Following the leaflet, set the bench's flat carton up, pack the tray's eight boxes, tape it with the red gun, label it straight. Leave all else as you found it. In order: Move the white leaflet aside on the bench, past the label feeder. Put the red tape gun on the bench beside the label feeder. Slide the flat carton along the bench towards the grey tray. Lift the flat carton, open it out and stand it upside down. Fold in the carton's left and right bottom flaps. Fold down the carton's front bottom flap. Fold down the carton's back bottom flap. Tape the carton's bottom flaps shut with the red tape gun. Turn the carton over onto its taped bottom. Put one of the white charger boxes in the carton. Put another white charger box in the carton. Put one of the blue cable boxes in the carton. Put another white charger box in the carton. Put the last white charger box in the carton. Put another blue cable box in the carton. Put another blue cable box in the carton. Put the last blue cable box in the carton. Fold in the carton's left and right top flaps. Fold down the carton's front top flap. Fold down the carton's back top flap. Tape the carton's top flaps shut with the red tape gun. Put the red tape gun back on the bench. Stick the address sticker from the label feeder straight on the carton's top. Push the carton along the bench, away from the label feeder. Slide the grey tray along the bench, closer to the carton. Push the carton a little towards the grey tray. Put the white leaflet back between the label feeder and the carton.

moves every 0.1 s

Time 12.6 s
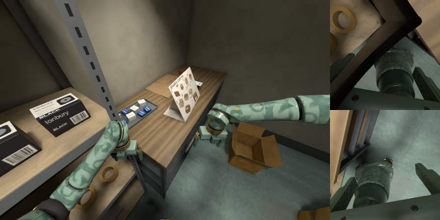C541 R550629325500600500600500502110e606540291 L454638310500600500600500502110e415610256 E499541

hold
hold
R499500498499501501500
R496500496498503503500
R494501494497505504500
R492501492496507506500e504503497 L500499499
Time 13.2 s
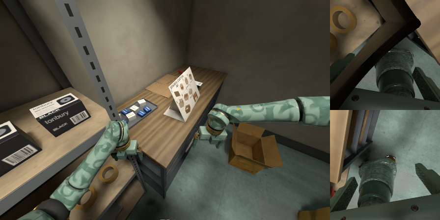C541 R548629323496600497600504497110e606541291 L454638310500600500600500502110e415610256 E499541

R490501491494509508500e504503497
R487500490493511510500e505504496
R485499489492514511500e506506495
R483498488491516513500e507508494
R481496489489518514500e508509493
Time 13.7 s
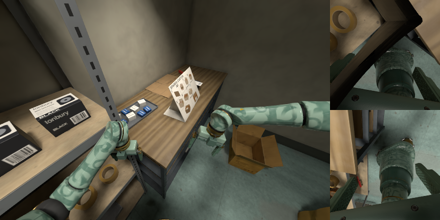C541 R541629317474596486593521471110e609543289 L454637310500600500600500502110e415610256 E499541

R479493491488520515500e509508492
R478490493487523516500e509509491
R478487497486525517500e511509489
R479484501484528519500e511511488
R482482506483530519500e511512487
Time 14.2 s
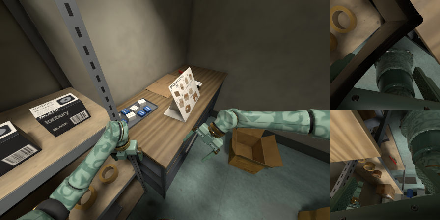C541 R530623315443580482566532432110e614548284 L454637310500600500600500502110e415610256 E499541

R485479513481532519500e512510486
R490477519480535520500e512510485
R496477525479536520500e513510483
R504478531477538520500e512509483
R512479536476540520500e512511481
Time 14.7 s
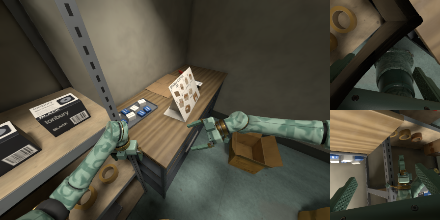C541 R527611329413549508494505400110e619553277 L454637310500600500600500502110e415610256 E499541

R522482540475541521500e513510479
R533487541474542521500e512507480
R544492542472543521500
R553498540471543521500
R561505535471543521500
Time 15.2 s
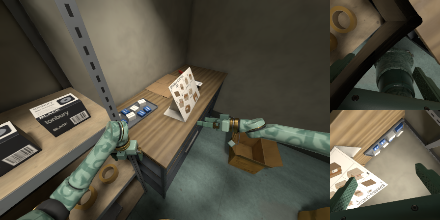C541 R548607350422533553438447442110e626556266 L454638310500600500600500502110e415610256 E499541

R568510528470544521500
R574516520470544522500
R578521511470544522500
R580525500470543521500
R583528489470543519500e509492478
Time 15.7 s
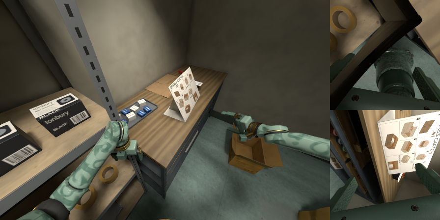C541 R588618357461548579455416530110e631556254 L454638310500600500600500502110e415610256 E499541

R586531477470543516500e509492475
R589533461468543513500e509490473
R592529445467542508500e508486473
R586521434467537502500e507481473
R576510427468530498500
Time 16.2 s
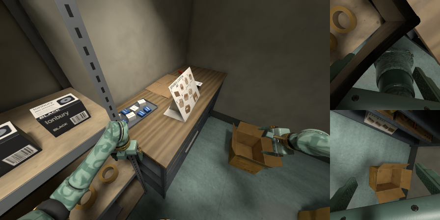C541 R633632331502585552512448585110e635549241 L454638310500600500600500502110e415610256 E499541

R565499426469524496500
R555489428470520496500
R545481430472516496500e501476486 Le499500500
R536473434473513497500e499473489
R529467439474510497500e498474492 Le500500500
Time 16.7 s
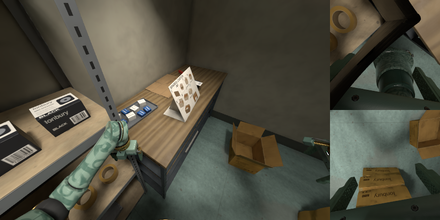C541 R657623295516599501538492592110e636535231 L454637310500600500600500502110e414610257 E499541

R523462446476508498500e498477494
R518460452478506498500e497477496
R513460458479505499500e496479498
R509458465481503499500e496480500
R507458471483502500500e496482501
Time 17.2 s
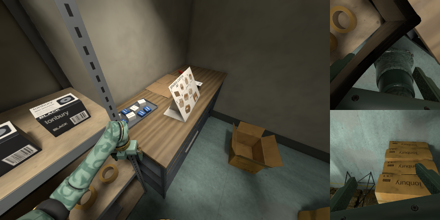C541 R665603272517592465546524585110e635523229 L454637310500600500600500502110e415610256 E499541

R505461475484501500500e495482503
R503463479485500500500e495483504
R502466484487499500500e495485504
R502469487489499500500e495487503
R501474490491499500500e496489503
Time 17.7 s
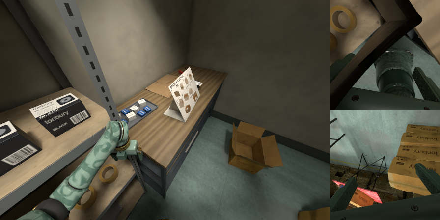C541 R667587264517583447546541579110e632515230 L454637310500600500600500502110e415610256 E499541

R500477492492499500500e496490503
R500482494494499500500e497492503
R500486496495499500500e497494503
R500490498497499500500e498496502
R500495499
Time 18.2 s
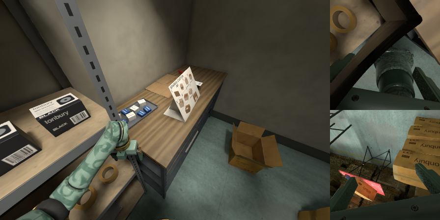C541 R667577261519577439544549575110e630511231 L454637310500600500600500502110e415610256 E499541

R500497499499500500500
hold
hold
hold
E491501
E468502
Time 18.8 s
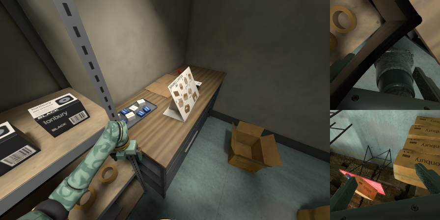C541 R667577262519577438544550575110e630510232 L453637310500600500600500503110e414610256 E499541

E436504
E402506
E376508
E361509
E359509
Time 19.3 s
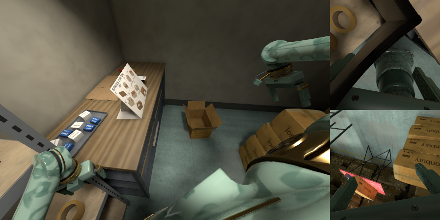C543 R621576348549577459496550587110e606509304 L415636273500600500583500556110e412609206 E466543

E372508
E398506
E433504
hold
hold
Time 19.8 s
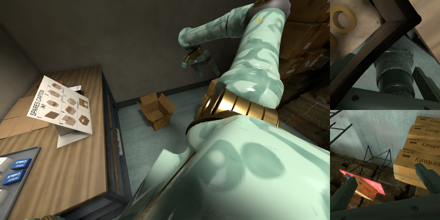C545 R557576389562577484459550577110e563509343 L404636233500600500551500586110e429609172 E441545

hold
hold
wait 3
B500499502
B500497507
B500494514
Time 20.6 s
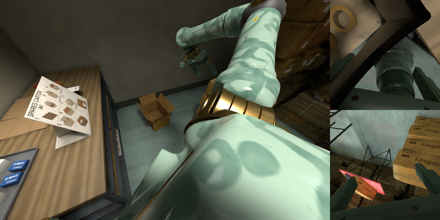C545 R556576390562577484459550576110e562509344 L404636232500600500550500587110e430609171 E440545

B500491521
B500488528
B500485534
B500482540
B500479547
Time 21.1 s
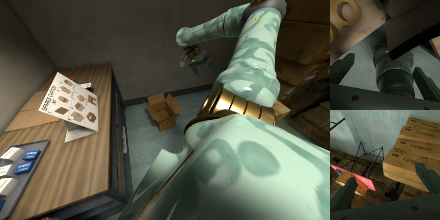C545 R556576390562577484458550576110e562509343 L404636232500600500550500587110e430609171 E440545

B500477553
B501475558
B501472563
B501470568
B501468571
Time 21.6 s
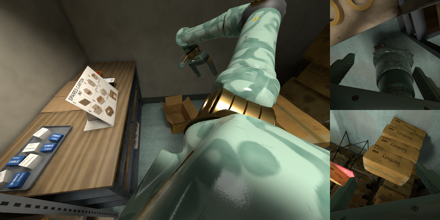C545 R556576390562577484459550576110e562509343 L404636232500600500550500587110e430609171 E440545

B501466576
B501466578
B502464582
B502463584
B502463585
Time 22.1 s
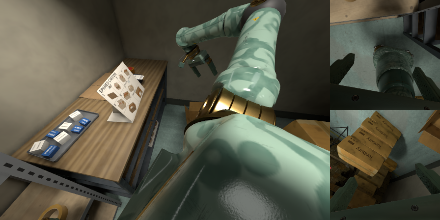C545 R556576390562576484459550576110e562509343 L404636232500600500550500587110e430609171 E440545

B502462587
B502462587
B502462586
B502462586
B501462586
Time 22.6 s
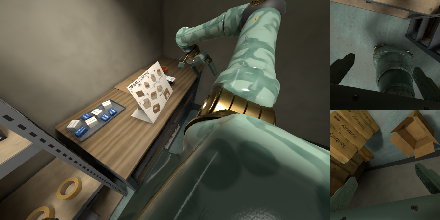C545 R556576390562577484459550576110e562509343 L404636232500600500550500587110e430609171 E440545

B501463584
B502464582
B502466578
B501467575
B501468572
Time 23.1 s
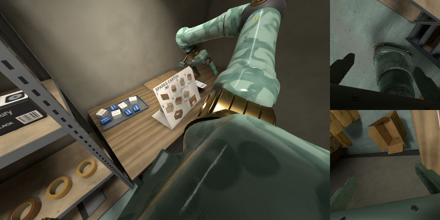C545 R556576390562576484459550576110e562509343 L404636232500600500550500587110e430609171 E440545

B501470567
B501473562
B501475558
B500477553
B500479547
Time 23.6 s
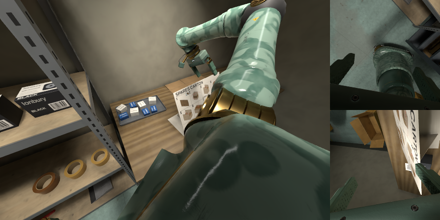C545 R556576390562576484459550576110e562509343 L404636232500600500550500587110e430609171 E440545

B500482541
B500485534
B500488527
B500490521
B500493515
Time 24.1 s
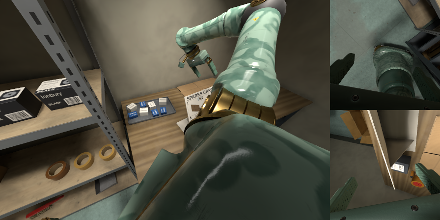C545 R556576390562576484459550576110e562509344 L404636232500600500550500587110e430609171 E440545

B500497508
hold
hold
hold
hold
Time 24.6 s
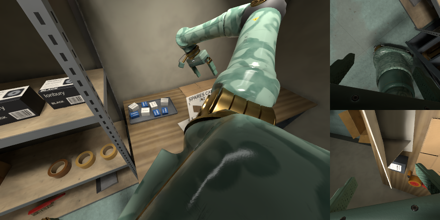C545 R556576390562577484459550576110e562509343 L404636232500600500550500587110e430609171 E440545

hold
hold
R501501499500500500460
R509508496500500500460
R518516493500500500460
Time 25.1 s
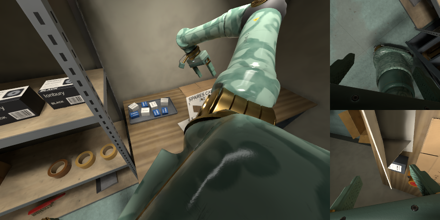C545 R557577389562576484459550576074e563509343 L404636232500600500550500587110e430609171 E440545

R527524490500500500461
R531528488
R528527489
R523524492
R518521494
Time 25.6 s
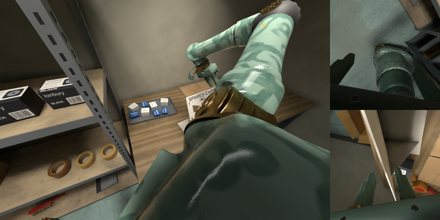C545 R569589385563576484459550576035e570512340 L404636232500600500550500587110e430609171 E440545

R516518495
R512514496
R509510497
hold
R501501500
